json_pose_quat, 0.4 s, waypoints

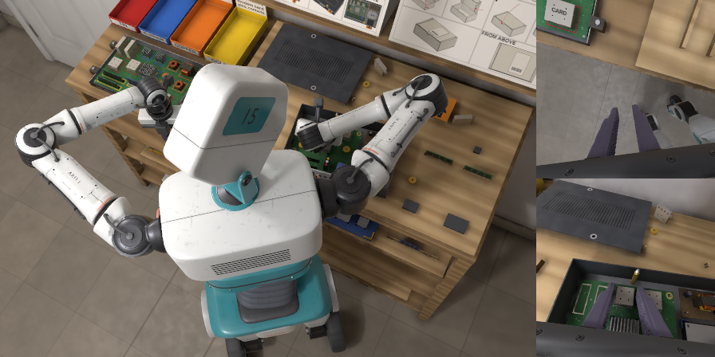R 405 -282 46, 54 -32 -78, -51 -86 0, 40. L 421 170 108, 0 0 -100, -25 -97 0, 26. Base. Camera -433 -78 1448, 45 1 -89, -18 -98 -10
{"right": {"position": [0.405, -0.282, 0.046], "rotation": [0.087, 0.910, -0.249, 0.322], "gripper": 0.040}, "left": {"position": [0.421, 0.170, 0.108], "rotation": [0.001, 0.992, -0.127, -0.002], "gripper": 0.026}, "base": [0.000, 0.000, 0.000]}

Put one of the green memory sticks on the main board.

{"right": {"position": [0.405, -0.282, 0.074], "rotation": [0.081, 0.918, -0.241, 0.304], "gripper": 0.039}, "left": {"position": [0.421, 0.170, 0.107]}}
